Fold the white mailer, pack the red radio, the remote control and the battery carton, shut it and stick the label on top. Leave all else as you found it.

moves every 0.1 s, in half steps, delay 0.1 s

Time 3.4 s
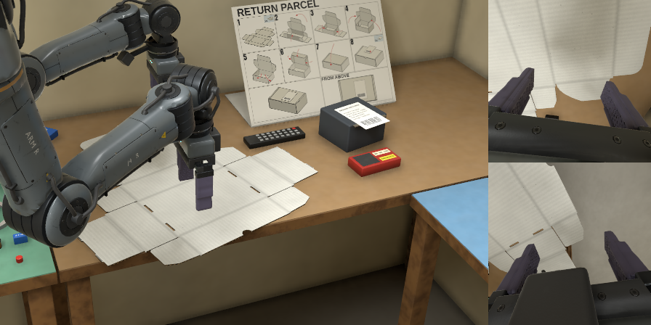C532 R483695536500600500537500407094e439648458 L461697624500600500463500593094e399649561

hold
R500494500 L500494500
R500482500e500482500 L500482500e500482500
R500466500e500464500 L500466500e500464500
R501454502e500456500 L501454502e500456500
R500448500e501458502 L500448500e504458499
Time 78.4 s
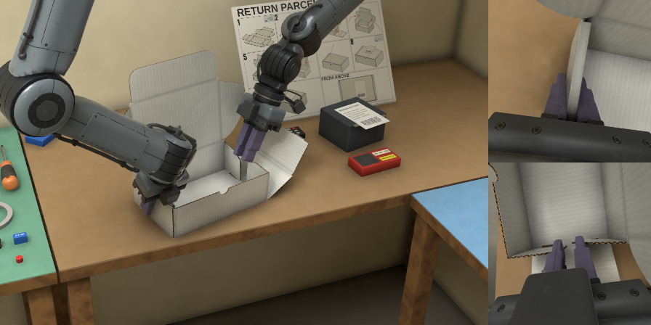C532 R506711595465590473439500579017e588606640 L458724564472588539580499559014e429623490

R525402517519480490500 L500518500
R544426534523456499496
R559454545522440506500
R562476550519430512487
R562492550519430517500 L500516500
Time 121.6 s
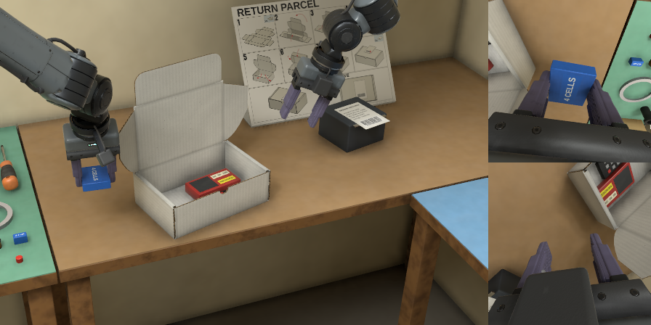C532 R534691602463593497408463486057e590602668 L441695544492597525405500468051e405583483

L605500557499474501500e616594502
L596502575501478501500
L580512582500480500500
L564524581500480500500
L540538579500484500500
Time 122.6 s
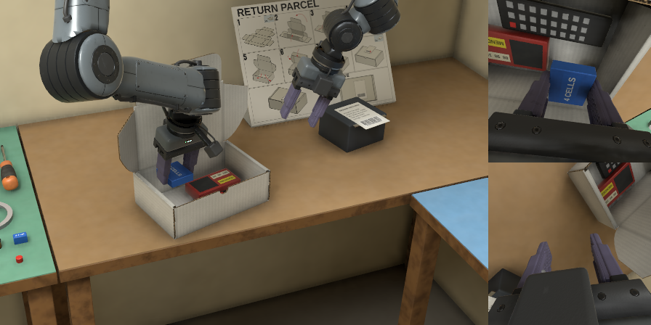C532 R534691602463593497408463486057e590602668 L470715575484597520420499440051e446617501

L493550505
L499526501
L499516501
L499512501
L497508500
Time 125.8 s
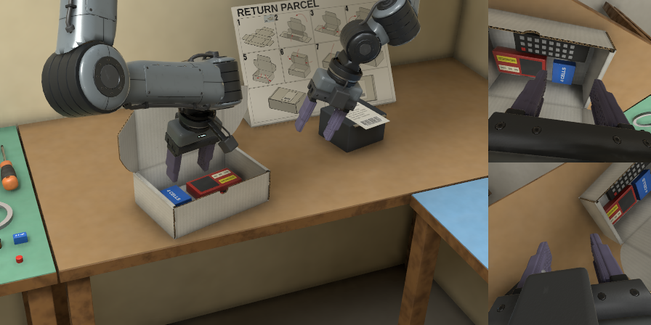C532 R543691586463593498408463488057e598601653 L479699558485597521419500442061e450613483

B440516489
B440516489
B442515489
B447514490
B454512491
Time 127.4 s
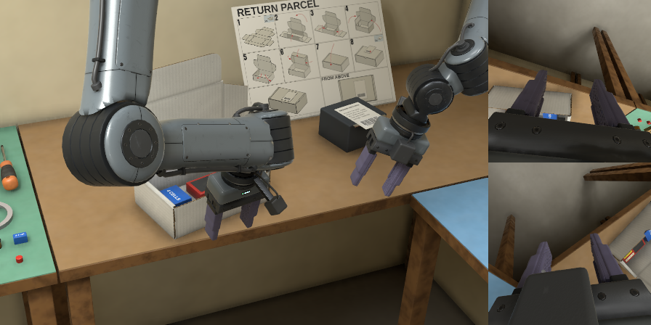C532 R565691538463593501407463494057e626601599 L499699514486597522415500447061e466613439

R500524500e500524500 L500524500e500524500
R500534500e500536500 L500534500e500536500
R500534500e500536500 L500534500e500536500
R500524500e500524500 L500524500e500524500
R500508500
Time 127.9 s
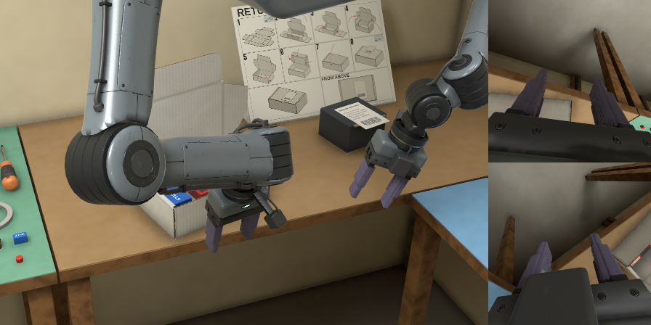C532 R565699538463593501407463494057e625609599 L499707514486597522415500447061e466620439

L500500500
hold
hold
R484510515494514488500 L473492520513510502500
R468516533490530477500 L448480539528520503500
R448512543491534478500 L434474545533524502500
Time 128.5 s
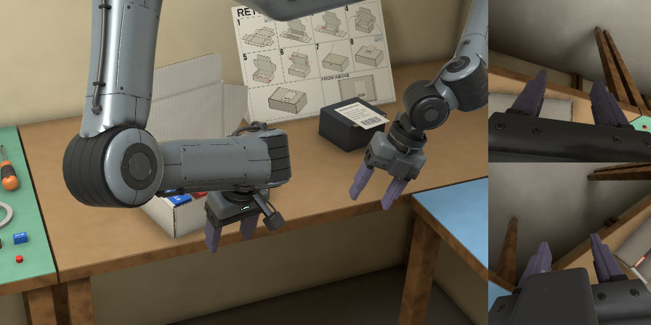C532 R564700539467594500406467498057e625610600 L498706516487596526414502449061e463620439

R448506546493530482500 L439474544533524502500
R447498550493528490500 L445476544533524502500
R440492557494526495500 L444474545535524504500
R433482562494524501500 L442472544535524504500
R429474564495522506500 L444472541533524502500
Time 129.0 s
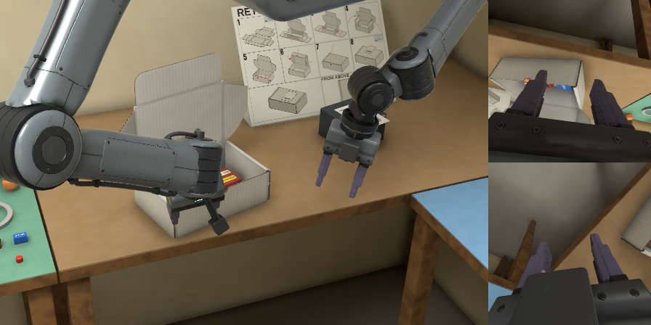C532 R547700554480598501407480530057e620610607 L479698529494580559404511475061e436608437

R425466566492520511500 L444474541533524502500
R421458568489520514500 L442474541533524502500
R419448574490520517500e489482534 L443472542533522502500e447472518
R418438576488518519500 L444472541532522504500
R417428578484518521500 L446472539532524504500
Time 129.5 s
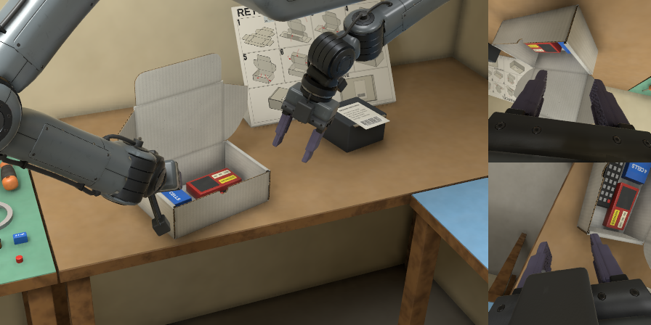C532 R527690572469595499416473548057e619606613 L465691540506560580401513498061e424601440

R418420576480518520500 L444472538533524502500
R417408578477518520500 L444472538533524502500
R416398582474520521500 L446470539533524502500
R419388582470522520500 L445470536532522504500
R425386576470520517500e471462546 L449474532530520503500
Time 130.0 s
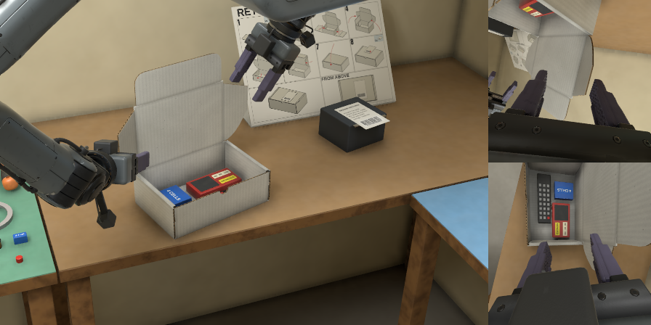C532 R504666594449586490433468567057e612599625 L450683550524534591403506524061e416598445

R454426548480512510500 L470484520519514502500
R485476516 L491494508
hold
hold
L499500502
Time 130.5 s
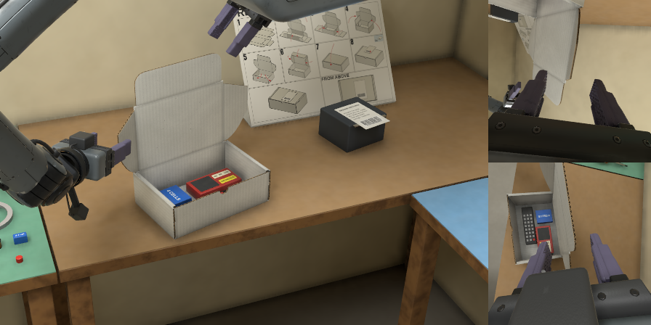C532 R494650604441579483442474577057e608594631 L443680555533521592406500534061e414599448

L500500500502500501500
R492510497500500500497 L503504510502500501497
R480528493 L511508528
R472540491 L514508541
R469542492 L516508542
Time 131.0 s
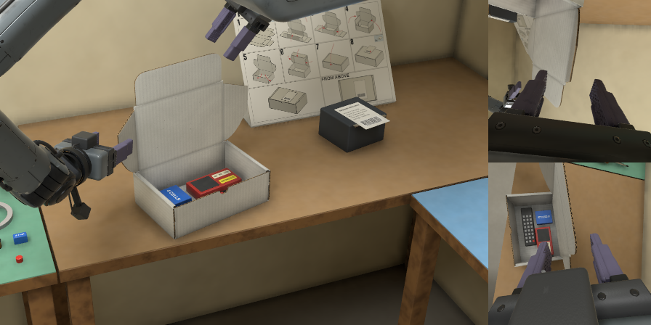C532 R491654603441579483442474577054e604599630 L445681559533520592406500534058e415602451

R469540492 L514510541498500499494
R469542492 L513510542
R474536491500500500474 L514508535500500500476
R486524492 L509506522
R496512495 L504502508
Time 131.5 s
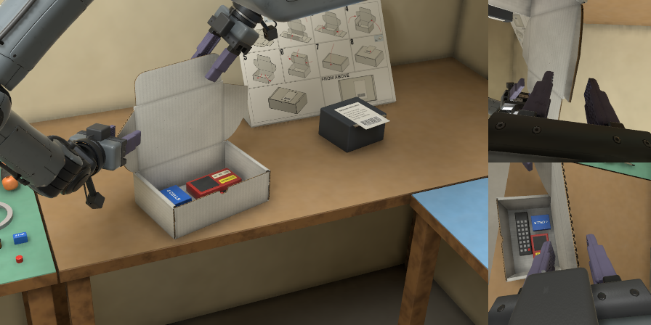C532 R483664601441579482442474577040e598606628 L448683569533520592406500534038e417608456

L500500503
R498500499
R500500500500500500472 L500500500500500500472
R500500500
hold
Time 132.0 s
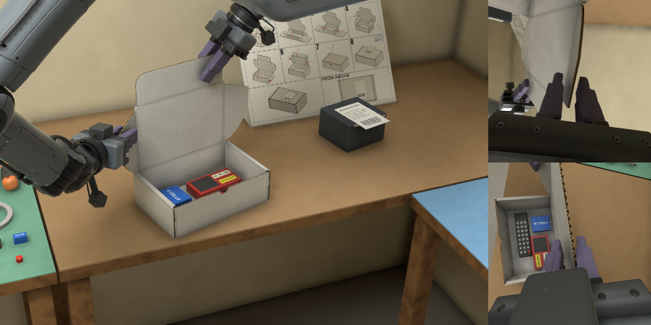C532 R483666601441579483442474577014e597607627 L449683570533521592406500534014e417609456

hold
hold
hold
R504500495515502514507
R507504488529502524500 L500500500
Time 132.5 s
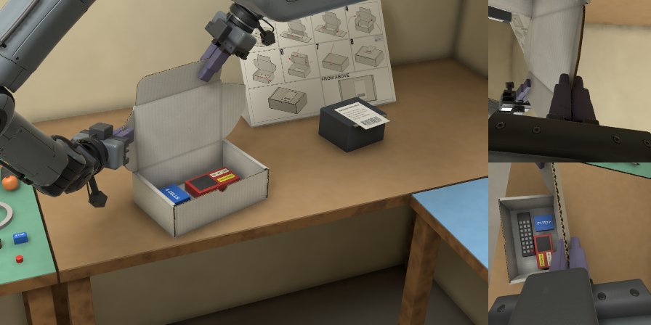C532 R483666600441579483441473576006e599607626 L448683570533520592406500534006e418609456

R510506483537502530500
R508506486540500533500
R507508488544500535500
R507512488545500536500
R507514490548500539500
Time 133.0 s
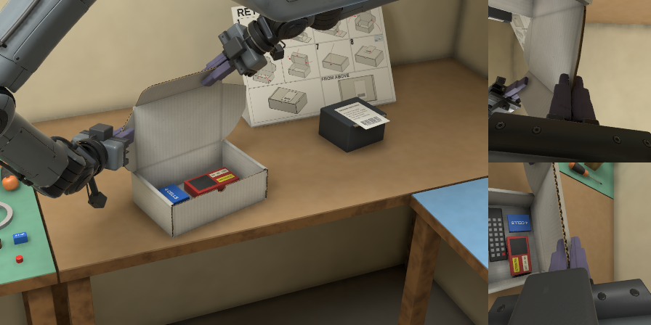C532 R484667598423563507454436562007e612610614 L449683570533520592406499534006e418609456

R506516492554502541500e504538435
R506518492558502543500e488544439
R505520494559502542500e476548442
R504520495557502540500
R502518497556502539500
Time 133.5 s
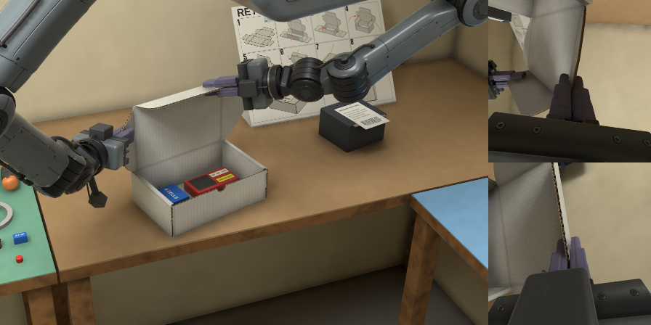C532 R486671596405513530491401513007e610623595 L449683570533520592406499534006e418609457

R501518498551502536500
R500516500543502532500
R500512497526502519500
R500502497489502492500
R502492497457502468500
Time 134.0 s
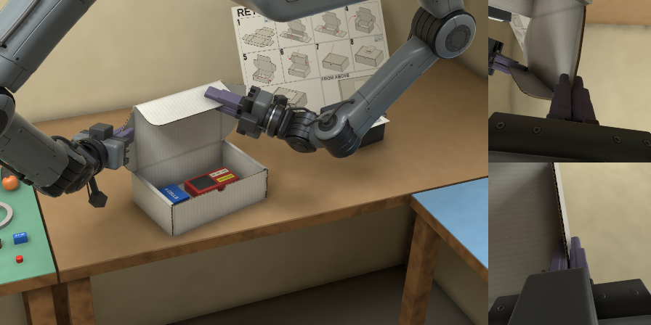C532 R486674596407476528518404477007e600631586 L448683570533520592406500534006e418609457

R504488498442500457500
R501486498438500456500
R500486500440498457500e537452558
R500488500448498463500e519458554
R501494498471498478500
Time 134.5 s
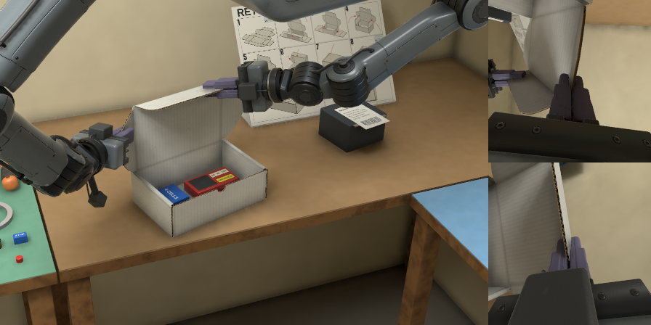C532 R486670596409531527477408531007e614617602 L448683570533521592406500534006e417609456

hold
hold
hold
R501502498497500500510
R501502498497500498526
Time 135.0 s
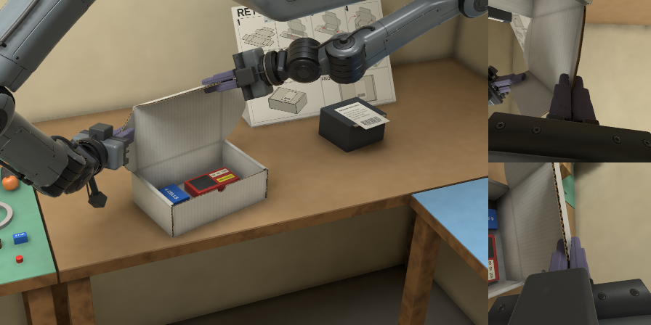C532 R486669596411539524472412538007e615616603 L449683570533520592406500534006e418609456

R501500498497498498500
R501498498496498499527
R515490496
R533484492500500500507
R543482490
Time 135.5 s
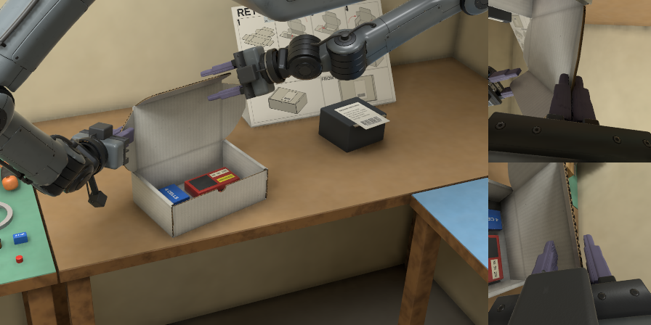C532 R487668596411541522470413540040e616615604 L448683570533521592406500534006e417609457

R546480489497500500500
R567476490489498502500
R592476494477496500506
R591494508456492502500
R574516525438490506504
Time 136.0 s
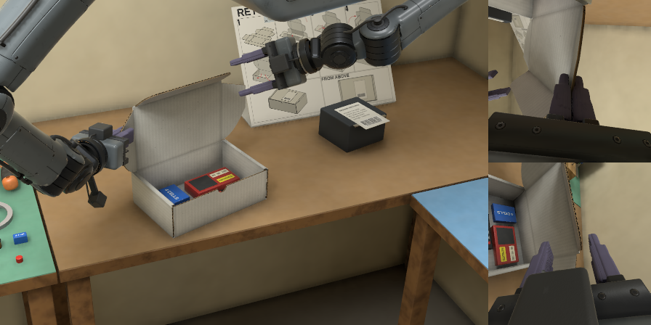C532 R505663593411543517469417547053e629599608 L448683570533521592406500534006e417609456

R554528541430488507500
R541536548426486505500
R519544562426486505500
R498550573426486505504
R480552577429486504500
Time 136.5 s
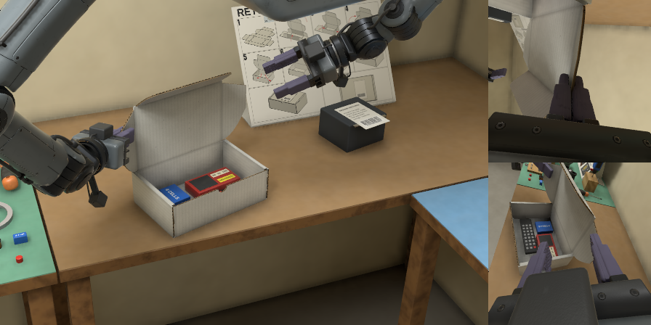C532 R519670604409537480465460585057e631584617 L449683570533521592406500534006e417609457

R469550572438488503496
R455536534460492503500
R445520494484498501491
R442516474
R446514475501500498468
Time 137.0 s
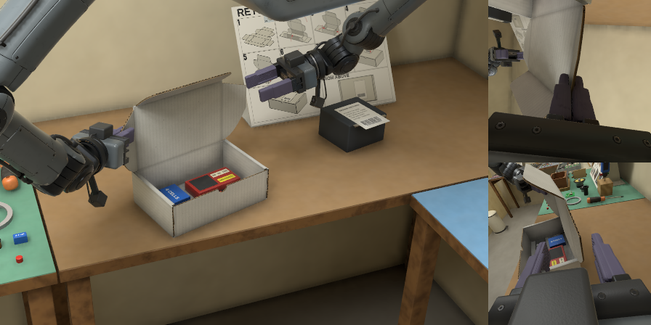C532 R509681616411520459458500591061e615603619 L449683570533521592406500534006e417609457

R463508482
R483504492503500500463
R493502492500500500500
hold
R493502492
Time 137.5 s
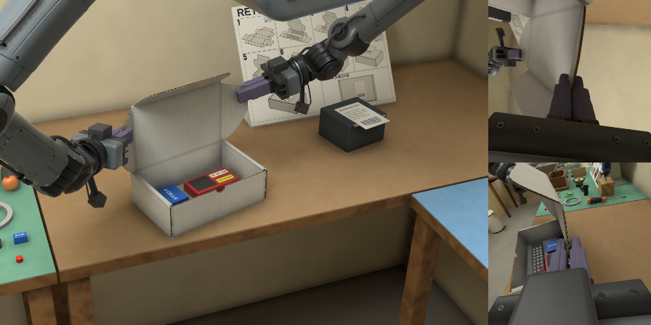C532 R502683613411521459459500591006e611607619 L448683570533521592406500533006e417609456

hold
hold
R494502488500514500507e516502485 L507500500500490500507
R495502484500532500500e535506464 L510500500500478500500
R500502477500550500500 L520500497500466500500
R500502477500562500500 L520500500500456500500
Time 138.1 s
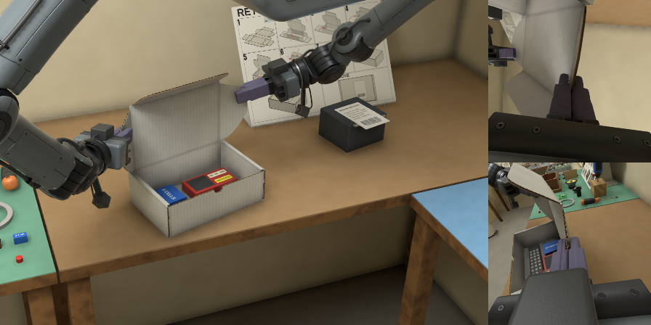C532 R501683612407521470469500595005e614607616 L448683570524521595403500525006e420610454

R495502476499568502500 L522500501500454500500e568542486
R493500480499568502500 L519498502499454502500e575544494
R492500481500568500500 L518498503500454500500e586548499
R491500486500570500500 L516500505500454500500
R491500486500570500507 L515500506500452500500
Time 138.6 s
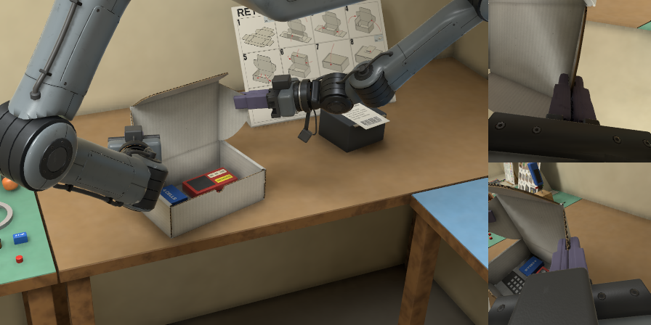C532 R501683606408521534534500594004e621620584 L452683570476520595403500476007e445624451

R490502487500570500507 L515500506500452500500
R490502490500568500500 L514500508500452500500
R491504488500564500500 L514502505498454499500
R504510481500540497500e431520418 L519510492498472499500
R519518474500516497500 L524518475498490499500
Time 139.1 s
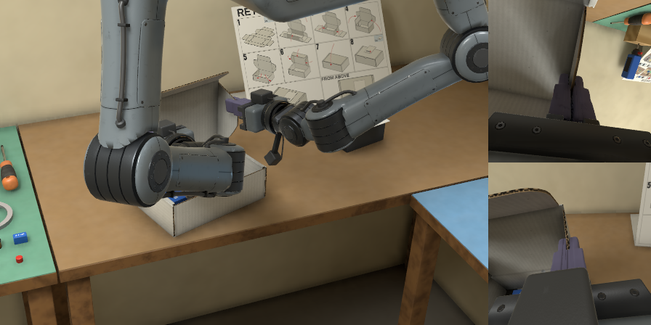C532 R498683602443520580582501558003e601632551 L456683571439520577422501438007e473633459

R529528472 L527524470
R530532470 L527528470
R528534473 L523530472497500498507
R525536474 L522532474
R524540475 L521534476
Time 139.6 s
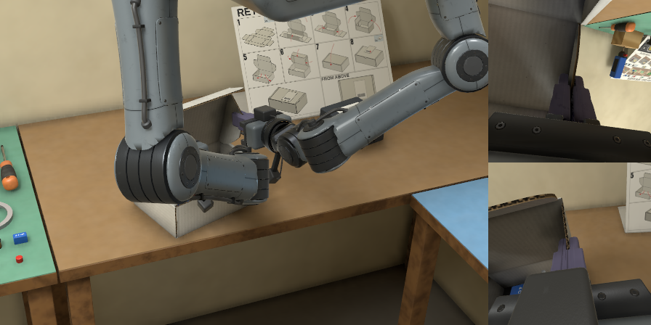C532 R503689595445519581583502556003e600631546 L461690564437520575423500436007e478632458

R521540478 L520536477498500499507
R519542482 L516538479
R518544483 L516540482
R514544485 L512542484
R511542488 L510540487e512506521
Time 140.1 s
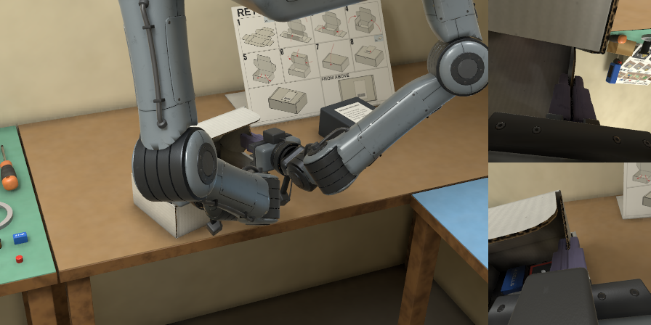C532 R507698590445519581583502556004e597631543 L465698559437520575423500436007e483632460

R505528494499502494507 L505526494
hold
hold
hold
L500500500
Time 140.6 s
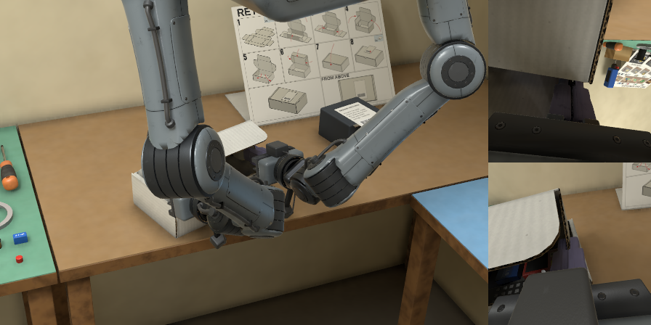C532 R509704589445520581583502556004e594632541 L466704557437521575423500436006e485633463

hold
hold
R500500500500500500500
hold
R500500500
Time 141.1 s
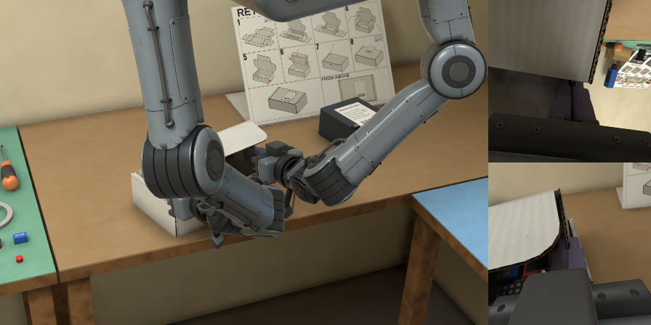C532 R508704589444520581583502556004e594632541 L466704557437521575423500436006e485633463

hold
R500500500501502498521
hold
hold
hold
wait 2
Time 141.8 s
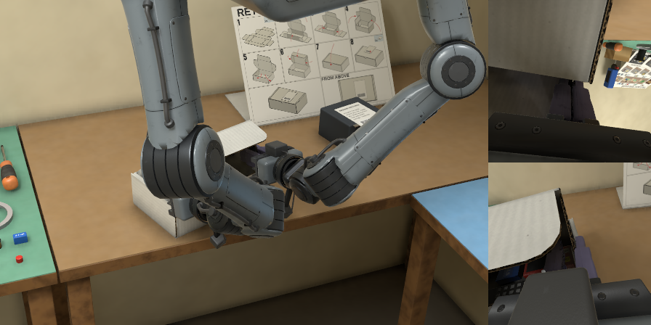C532 R508704589445520581583502556025e594632541 L466704557437521575423500436006e485633463

R503500500501500498500
R512496487501500496500
R526492469
R540488453
R551482448
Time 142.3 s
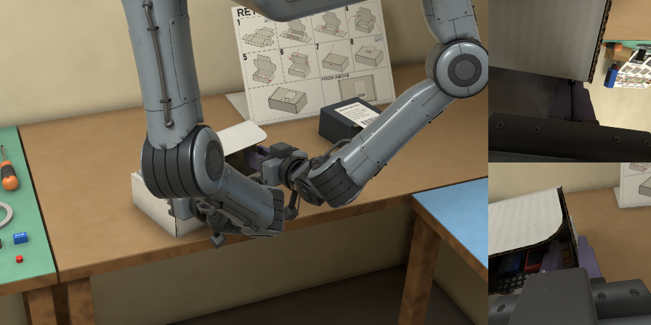C532 R512703584445521581583500556025e596631540 L466704557438521575423500436006e485633463

R565478476
R573476512501500498511
R567464508498484483500
R551448476492464464521
R529440452489452452500
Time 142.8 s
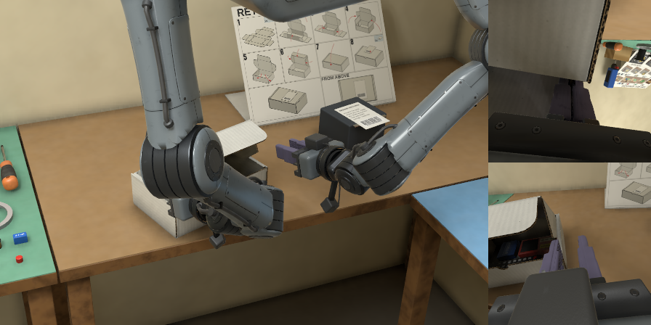C532 R530693578439532573574491566031e622618546 L466704557438521575423500436006e485633463

R495438444490446447526e585442596
R461440446490444447500e546464582
R439444452491442448508
R423450460493440452500
R412460471496436455500
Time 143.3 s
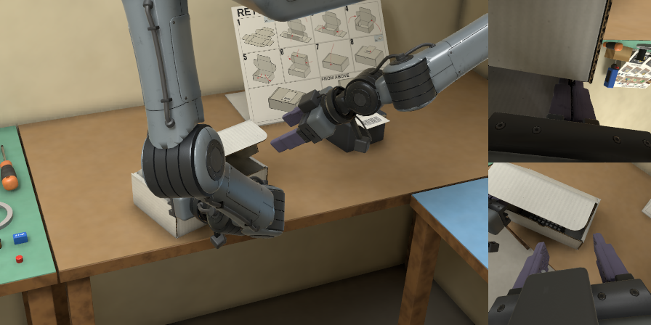C532 R520677564436570533520474594065e633611565 L466704557437521575423500436006e485633463

R408470486501432458500
R408478499505428464500
R420488510509434472500
R437498520511446478500e437544500
R449504524513452482500e443536420
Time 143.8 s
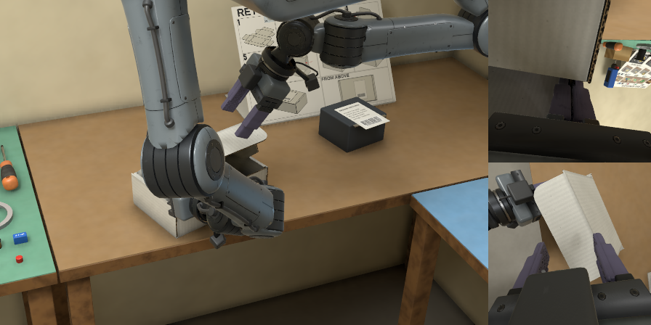C532 R499672563450586504458471586065e617625572 L466704557437521575423500436006e485633463

R464514521510464487500e451526403
R482532514505484494500e472510444
R494542511503496500500e492502481
R495542506
R494532505500500503500
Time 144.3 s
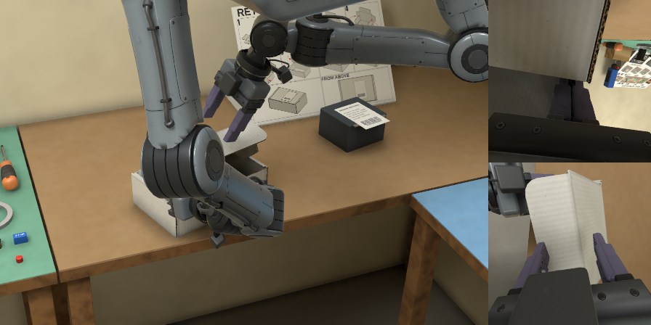C532 R493679568456590499438470573065e607630558 L466704557437521575423500436006e485633463

R496514502
hold
hold
L500500500500500500519
hold
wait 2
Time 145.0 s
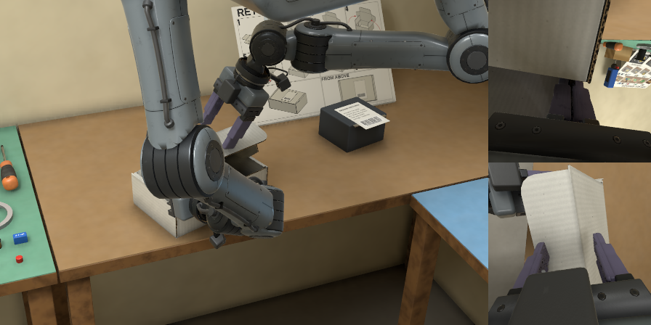C532 R492682568455589500439470573065e607630557 L466704557438521575423500436007e485633463

hold
hold
L509498492
L522494474
L532488454
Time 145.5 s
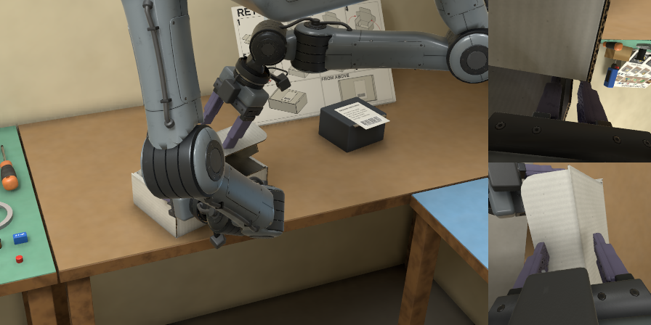C532 R492682568455589500439470573065e607630557 L467704557437521575423500436025e485633463

L537482438
R500502500 L517480430e510472443
L481478428e486468435
L450478460496514495495e434466425
L437480518489540484500e376456419
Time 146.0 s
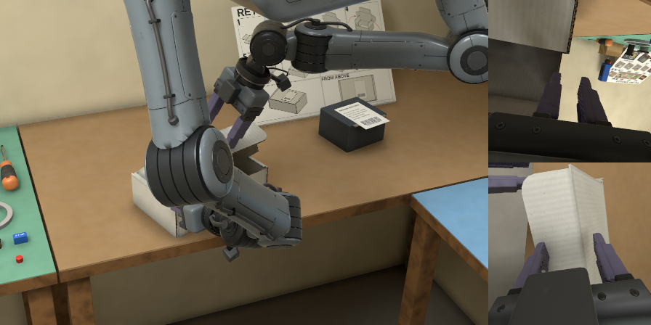C532 R492682568455589500439470573065e606630557 L471699540438521575423500436025e486627450

L437474560484558481490e341450435
L440464580484564485500e326452472
L444462588486560489494
L445462594486556495500
L451466596486552502500
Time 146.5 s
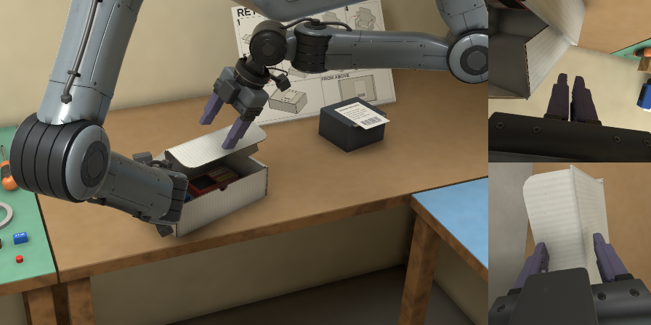C532 R492682568455589500439470573065e607630557 L454691554482538591403506478010e447615438

L457474600483552510500
R502500501 L473488605479554514490
L492510607473558522500
L517534598467560528500
L542558581463560530500
